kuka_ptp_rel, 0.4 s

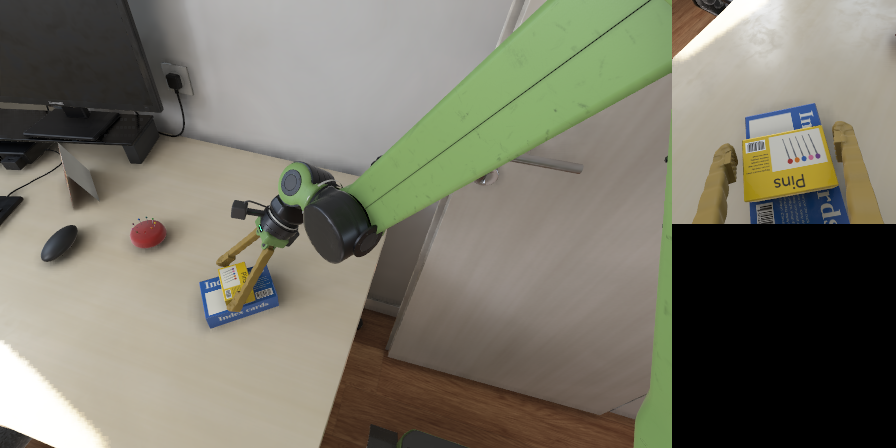R joints -56 30 148 38 79 102, 275 618 807, -41 50 -76, 77 64 0, 96. Torso joints 141. Camera -33 339 1373, 68 16 -72, 29 -96 5

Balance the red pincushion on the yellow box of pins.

PTP_REL {A1 -0.53, A2 -2.27, A3 -5.35, A4 0.40, A5 -0.94, A6 0.51}
